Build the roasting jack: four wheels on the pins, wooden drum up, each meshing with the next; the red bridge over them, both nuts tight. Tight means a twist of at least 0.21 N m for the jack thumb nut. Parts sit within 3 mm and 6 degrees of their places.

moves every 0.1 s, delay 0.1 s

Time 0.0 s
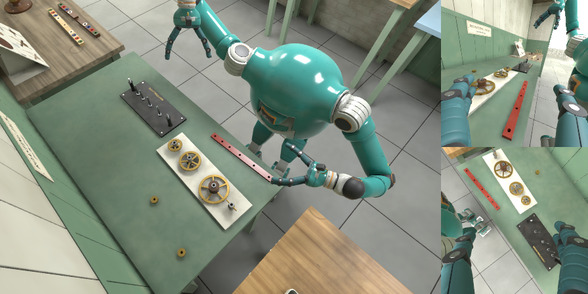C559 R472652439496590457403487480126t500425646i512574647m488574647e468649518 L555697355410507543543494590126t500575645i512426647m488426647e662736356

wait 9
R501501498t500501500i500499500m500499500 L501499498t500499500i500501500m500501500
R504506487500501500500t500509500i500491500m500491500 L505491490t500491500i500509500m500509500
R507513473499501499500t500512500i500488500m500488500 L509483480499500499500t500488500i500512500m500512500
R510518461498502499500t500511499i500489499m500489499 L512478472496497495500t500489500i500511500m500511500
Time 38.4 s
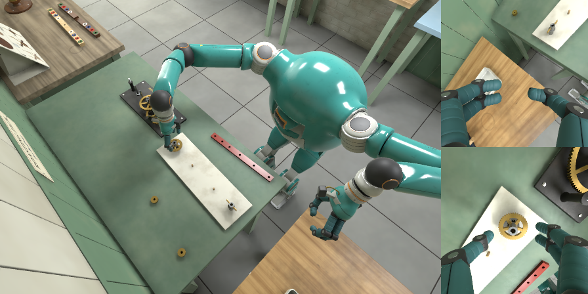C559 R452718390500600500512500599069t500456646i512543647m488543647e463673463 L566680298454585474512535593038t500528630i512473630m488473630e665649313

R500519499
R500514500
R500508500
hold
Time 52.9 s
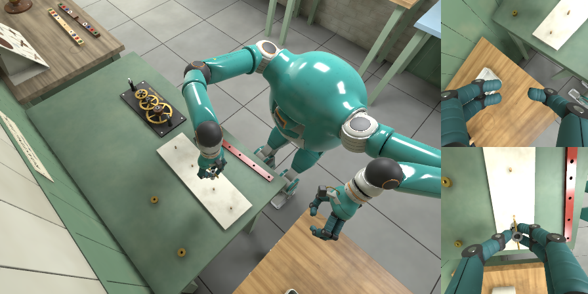C559 R492697347499600499575501566008t500488645i512513647m488513647e480656417 L566680298454585474512535593038t500528630i512473630m488473630e665649313

R468500542501499499500
R467500543
R467499543500499500500
R468499542
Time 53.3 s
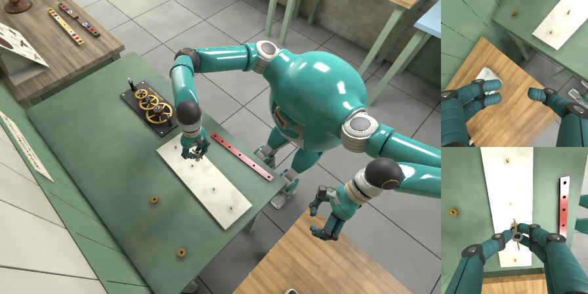C559 R475697368500600499574501567008t500488645i512513647m488513647e468658440 L566680298454585474512535593038t500528630i512473630m488473630e665649313

R468500542
R467500542
R467499543501499500500
R467500543t500508497
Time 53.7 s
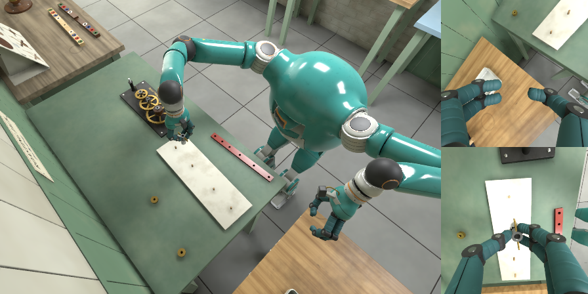C559 R461697386500600499574500567008t500488645i512513647m488513647e465659458 L566680298454585474512535593038t500528630i512473630m488473630e665649313

R467499542
R468499542
R468500543500499501500e504497533
R467500543e506496532
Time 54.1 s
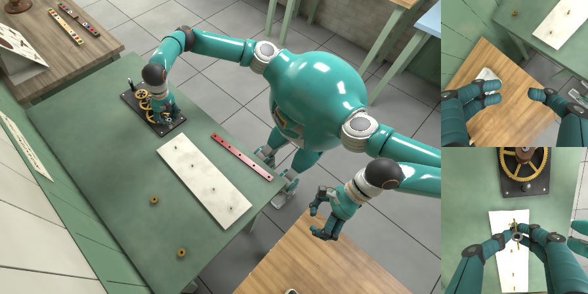C559 R448697402500600500574500568008t500488645i512513646m488513647e465659470 L566680298454585474512535593038t500528630i512473630m488473630e665649313

R467499543
R468499542
R468500542
R468500543501499500500
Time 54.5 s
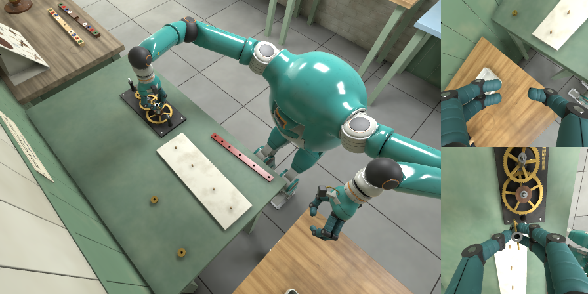C559 R432697423500600499573501568008t500488645i512512646m488513647e468659485 L566680298454585474512535593038t500528630i512473630m488473630e665649313

R468500543
R468500542
R467500543
R468500543
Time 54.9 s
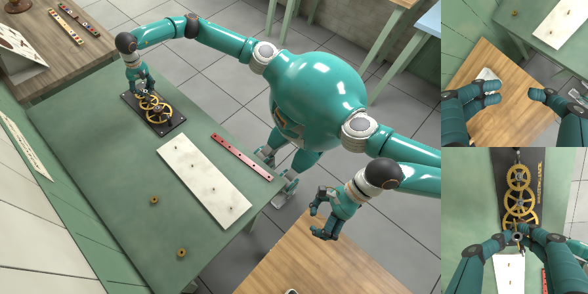C559 R417697441500600500572500569008t500488645i512512646m488513647e469659490 L566680298454585474512535593038t500528630i512473630m488473630e665649313

R469500542
R470501540
R473504535
R477508529501499501500
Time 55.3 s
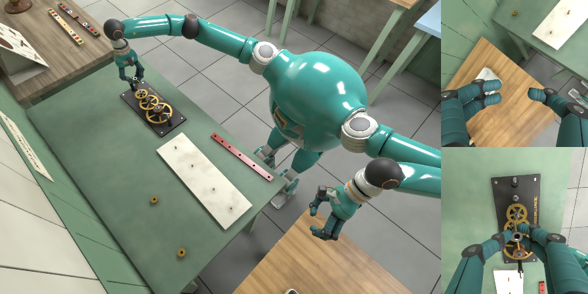C559 R404698458500600500573500569008t500488645i512512646m488513647e469660489 L566680298454585474512535593038t500528630i512473630m488473630e665649313

R484511521
R490514512
R495512505
R499506501500500500500
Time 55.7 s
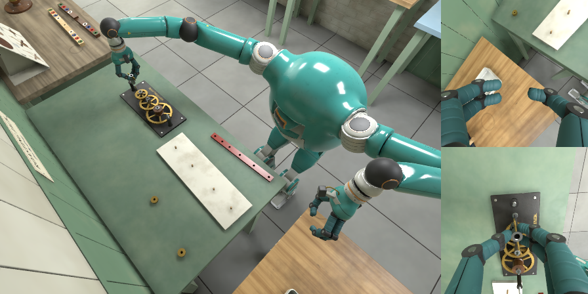C559 R399703465500600500572500570008t500488645i512512646m488513647e468662488 L566680298454585474512535593038t500528630i512473630m488473630e665649313

R500501500
hold
hold
R500501500501500499500
R499503499503500497500
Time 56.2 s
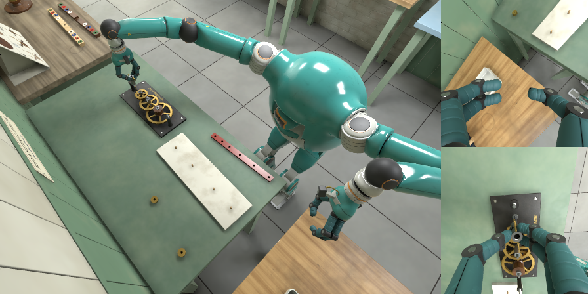C559 R399704465501600501572499569008t500488645i512512646m488513647e467662487 L566680298454585474512535593038t500528630i512473630m488473630e665649313

R499504498504500496500
R499504499503500497500
R500504500502500499500
R500504500
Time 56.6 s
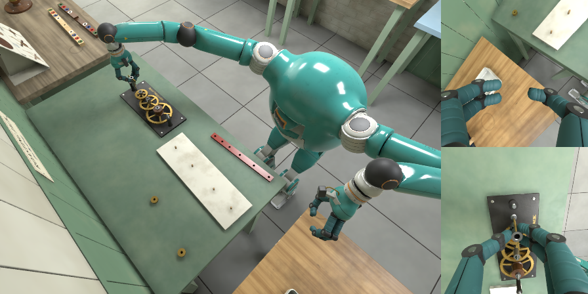C559 R398705464505600505572493569008t500488645i512512646m488513647e466663482 L566680298454585474512535593038t500528630i512473630m488473630e665649313

R500504500
R500504500
R500504500t500508497i500491496m500491496
R500504500
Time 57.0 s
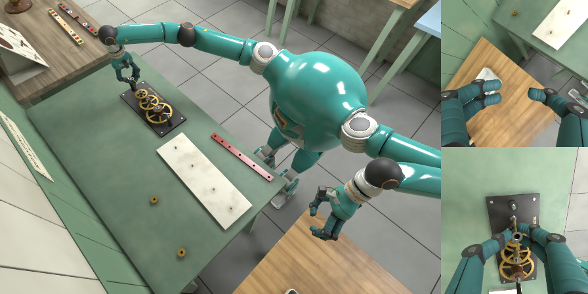C559 R398707464504600506572493569008t500488645i512512646m488513647e466664482 L566680298454585474512535593038t500528630i512473630m488473630e665649313

R500503500
hold
hold
hold
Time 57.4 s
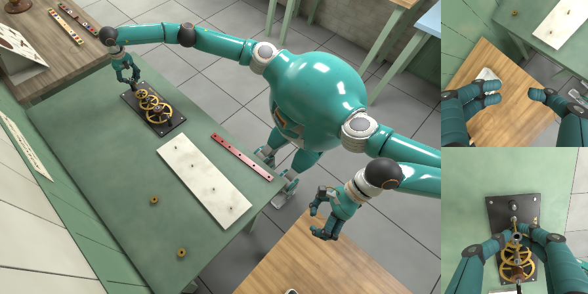C559 R398709464504600505572493569008t500488645i512512646m488513646e466664483 L566680298454585474512535593038t500528630i512473630m488473630e665649313

R500508500
R500517500
R500521500
R500520500
R500517500
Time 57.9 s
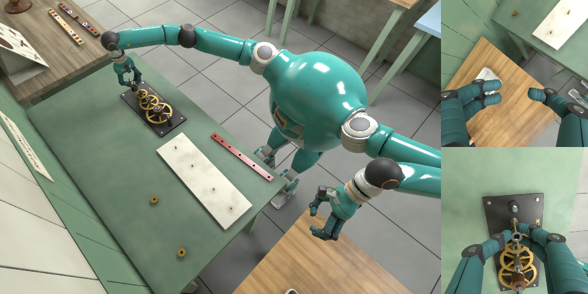C559 R398715464505600506572493569008t500488645i512512646m488513646e466667484 L566680298454585474512535593038t500528630i512473630m488473630e665649313

R500513500
R500507500
hold
hold
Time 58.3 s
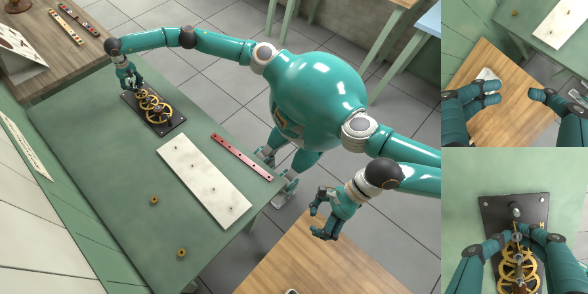C559 R398720464504600505572493569008t500488645i512512646m488513646e466669486 L566680298454585474512535593038t500528630i512473630m488473630e665649313

R500501500500501500500t500504498i500496498m500496498
Rt500501500i500500501m500500501
Rt500499500i500502500m500502500
R500500500500499500500t500497500i500503500m500503500
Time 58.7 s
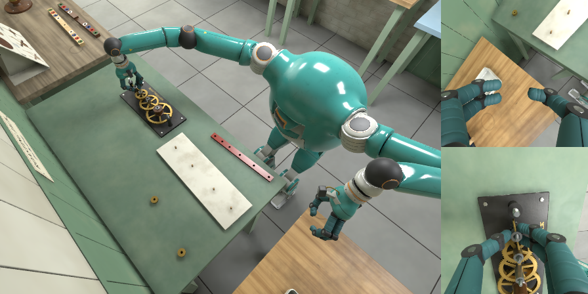C559 R398720464505600505572493569010t500487645i512513647m488514646e466669486 L566680298454585474512535593038t500528630i512473630m488473630e665649313

Rt500496500i500504500m500504500
R500499500t500493500i500507500m500507500
R500491501t500494500m500508500
R500482500m500505500
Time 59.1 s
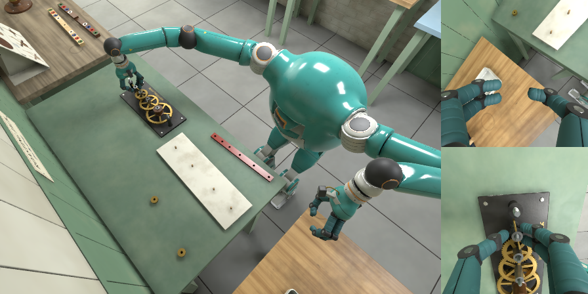C559 R398719464505600505572493569023t500480645i512519647m488520646e466668485 L566680298454585474512535593038t500528630i512473630m488473630e665649313

R500473500m500501500
R500469500t500499500
R500469500
R500474499
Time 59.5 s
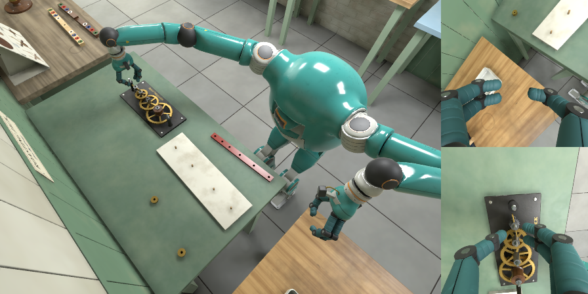C559 R398706465504600505572493569026t500478645i512521647m488521646e466663482 L566680298454585474512535593038t500528630i512473630m488473630e665649313

R500485499
hold
hold
hold
hold
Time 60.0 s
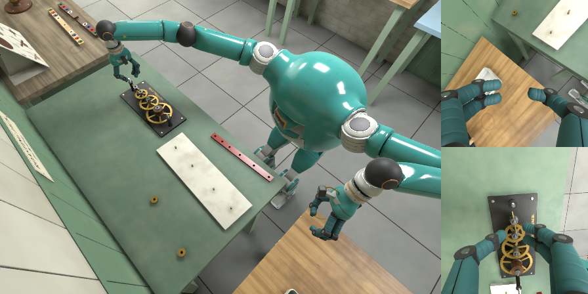C559 R398702464504600505572493569026t500478645i512521647m488521646e466662480 L566680298454585474512535593038t500528630i512473630m488473630e665649313

R500500500
Rt500492503i500508503m500507503
Rt500478505i500524504m500524505
Rt500458503i500541502m500536503
Rt500459498i500542497m500543497
Rt500470495m500531495
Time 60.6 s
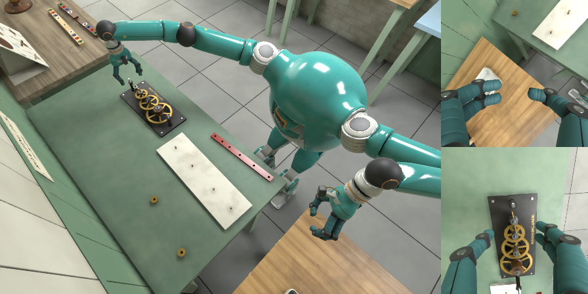C559 R398702464504600505572493569101t500440650i512559650m488557651e466662480 L566680298454585474512535593038t500528630i512473630m488473630e665649313

Rt500485495i500515496
hold
Rt500497499
Rt500499500m500501500
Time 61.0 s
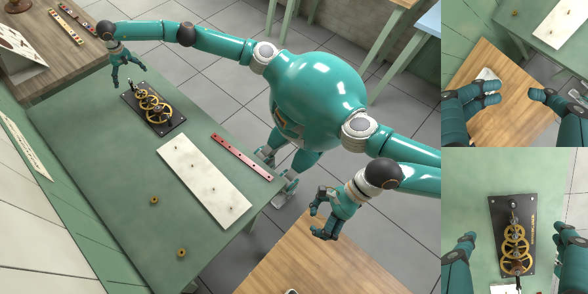C559 R398702464504600505572493569126t500426645i512573647m488573646e466662480 L566680298454585474512535593038t500528630i512473630m488473630e665649313

R501500499t500505500i500495500m500495500
R510500493499500501500t500513500i500488500m500487500e505496518
R521499486499500502500t500512500i500488500m500488500
R529499481498500504500t500510500i500489500m500489500
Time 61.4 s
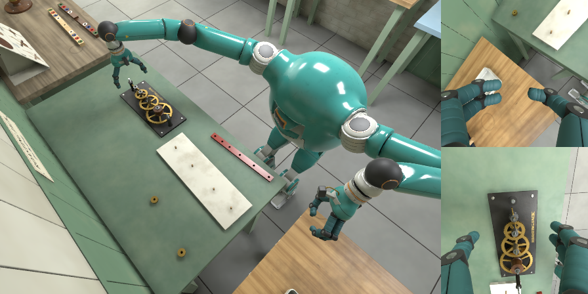C559 R401702462503600505572494569113t500434646i512564647m488564647e467661484 L566680298454585474512535593038t500528630i512473630m488473630e665649313

R533499477496499506500t500507500i500489500m500488500
R537499476495499508500t500505500i500488500m500488500
R541499473494499509500t500505500i500488500m500489500
R544499471494499510500t500506500i500488496m500488495
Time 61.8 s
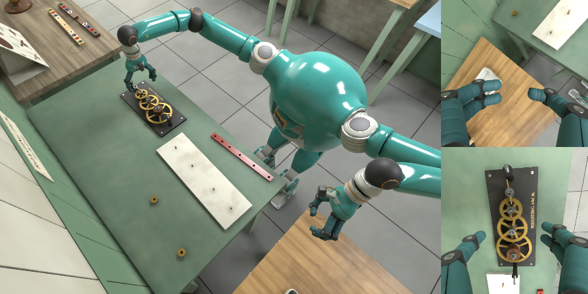C559 R419702451491600499571507570088t500444646i512549647m488549647e476658504 L566680298454585474512535593038t500528630i512473630m488473630e665649313

R545500470494499511500t500508499i500488490m500488490
R545500470494499511500t500509500i500487485m500487485
R545500469494499510500t500509496i500489488m500489488
R545500469494499509500t500509493i500497494m500497494
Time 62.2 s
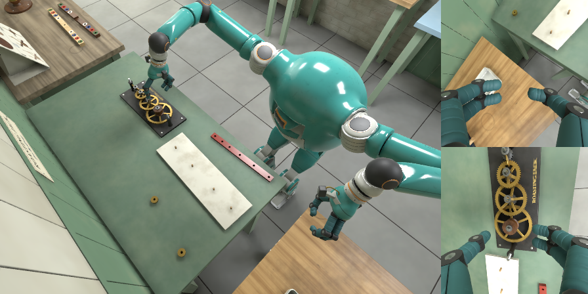C559 R436702440476597491568523570064t500452646i512533635m488533634e482656511 L566680298454585474512535593038t500528630i512473630m488473630e665649313

R544500470495499507500t500509489i500497498m500497498
R544500470496499506500t500513487
R544500469497499504500t500510493m500499499
R544500469498499502500t500501503i500497499m500497499e482501476
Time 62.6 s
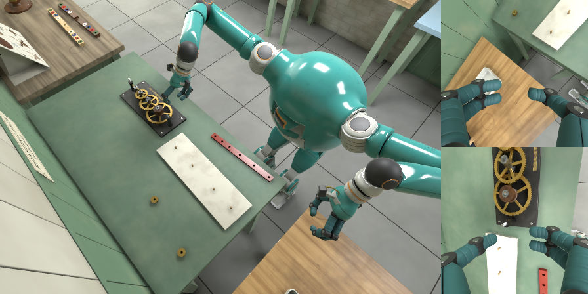C559 R455702427466593485563535569045t500467632i512529631m488529631e482655511 L566680298454585474512535593038t500528630i512473630m488473630e665649313

R544500470t500495503i500499500m500499500
R543500470501499499500t500500497
R543501470502499497500t500504494
R543500469502499495500e479500447
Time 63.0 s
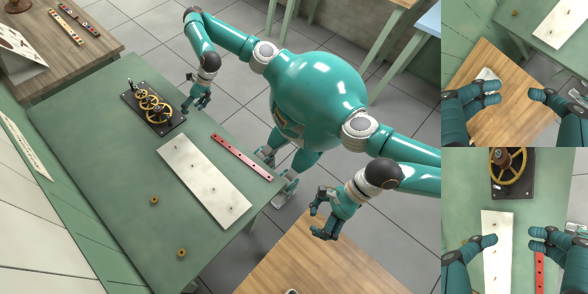C559 R477702413466593485562535570043t500468631i512528631m488528630e470657491 L566680298454585474512535593038t500528630i512473630m488473630e665649313

R543500469503499493500t500499500i500499500m500499500e484497443
R544500469504499491500t500501500i500500499m500500501
R543500470504500490500i500501500
R542501470504500490500i500501500
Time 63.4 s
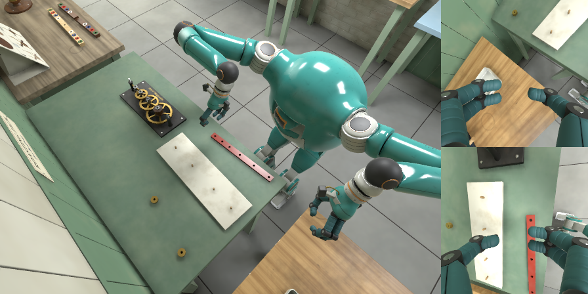C559 R496703400477597490565523572041t500470630i512528630m488528631e465656466 L566680298454585474512535593038t500528630i512473630m488473630e665649313

R542505470504499490500t500501500
R540512471504499489500m500500499
R535523475504499490500e504512460
R528532480504499491500
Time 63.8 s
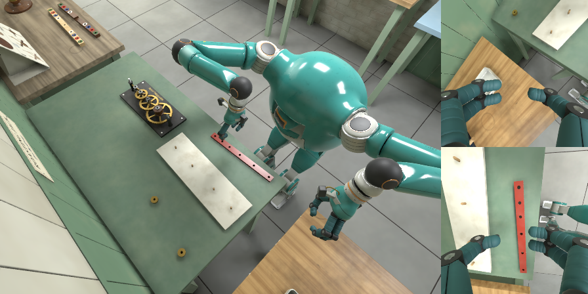C559 R512706389490599496567510574041t500471630i512528630m488528631e466657448 L566680298454585474512535593038t500528630i512473630m488473630e665649313

R519535486503499493500
R512533490502500495500
R509528494500500497500
R507520496500500498500
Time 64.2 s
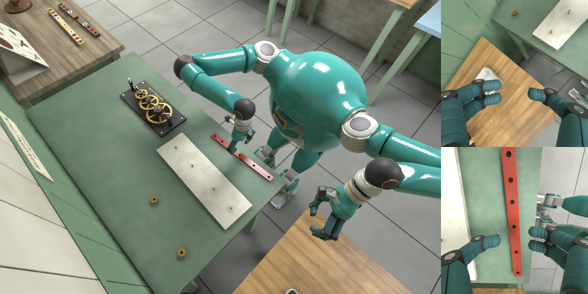C559 R520721384499600500567501574041t500471630i512528630m488528630e468666437 L566680298454585474512535593038t500528630i512473630m488473630e665649313

R504509498
R501502499
hold
hold
R500509499499499500500
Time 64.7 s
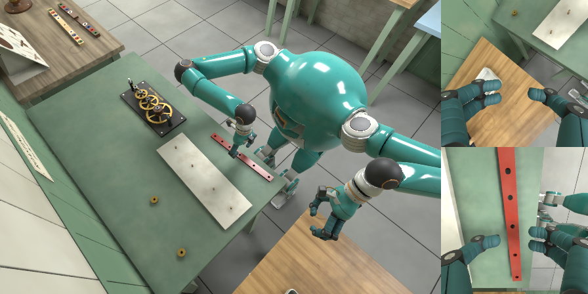C559 R521724383500600500567500574041t500471630i512528630m488528630e468670435 L566680298454585474512535593038t500528630i512473630m488473630e665649313

R500519497
R500523497500499500500
R499521498500499500500
R499518499
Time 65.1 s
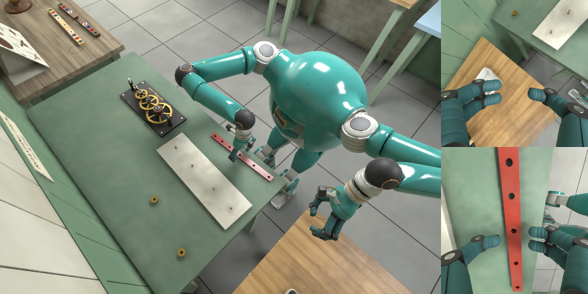C559 R521733382500600500566500576041t500471630i512528630m488528630e468675434 L566680298454585474512535593038t500528630i512473630m488473630e665649313

R500514500
R500508500
hold
hold
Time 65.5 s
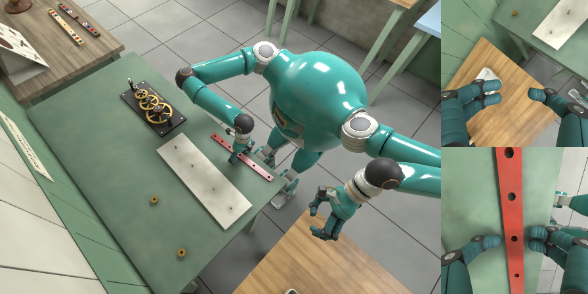C559 R521737382500600500565500576041t500471630i512528630m488528630e468678435 L566680298454585474512535593038t500528630i512473630m488473630e665649313

R501502499
R502503498499500500500
Ri500500501
Ri500500501m500500501
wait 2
R500503500t500505500i500496501m500496501
hold
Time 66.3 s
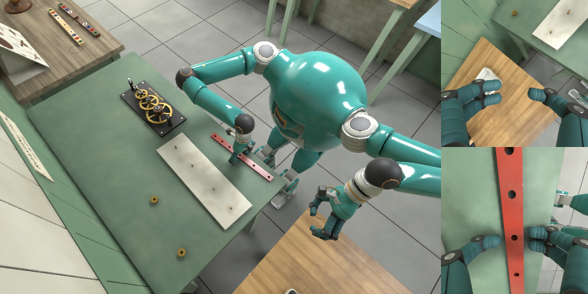C559 R522737382500600499565501576040t500471629i512527630m488527630e468678434 L566680298454585474512535593038t500528630i512473630m488473630e665649313

Ri500496501m500496501
Rt500503500i500496501m500495501
Ri500496500
R500504500t500502500i500496500m500495500
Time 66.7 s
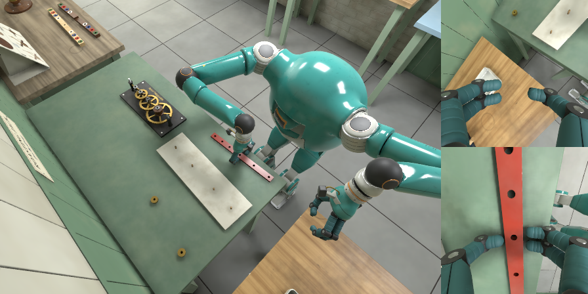C559 R522737382500600499565501576031t500476629i512523630m488523630e468678434 L566680298454585474512535593038t500528630i512473630m488473630e665649313

Rt500503500i500496500m500495500
Ri500496501
Rt500503501i500496501m500501501
Rt500501499i500499500m500499500
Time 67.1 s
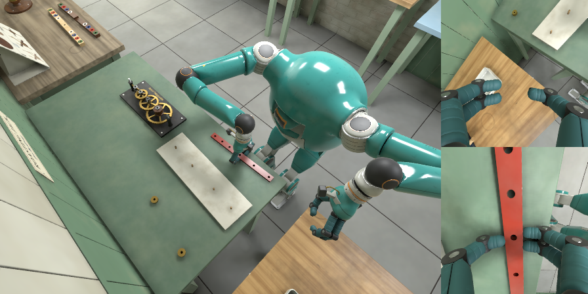C559 R522737382500600499565501576024t500478629i512519630m488519630e468678434 L566680298454585474512535593038t500528630i512473630m488473630e665649313

Rt500508496i500495498m500493497
Rt500513492i500490495m500488494
R499503499t500515492i500488495m500487494
Rt500515493i500488496m500487495
R499503500
Ri500487495
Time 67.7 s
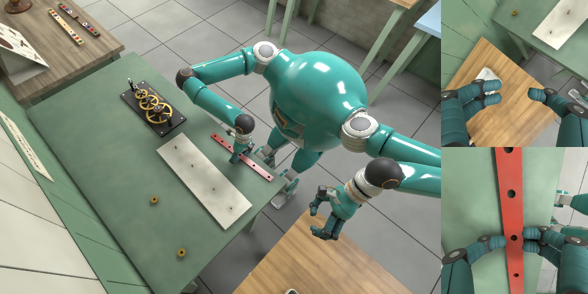C559 R522737382500600499565501576021t500480628i512518629m488518629e468678434 L566680298454585474512535593038t500528630i512473630m488473630e665649313

Rm500486494
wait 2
R498491499
R497479498
R498465498
R499456501
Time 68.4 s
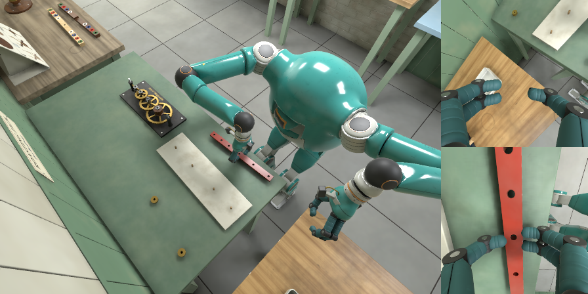C559 R521732381500600499566501576020t500480629i512517630m488517630e468676434 L566680298454585474512535593038t500528630i512473630m488473630e665649313

R496453504500500499500
R491457508
R481467515500501500500
R472476522
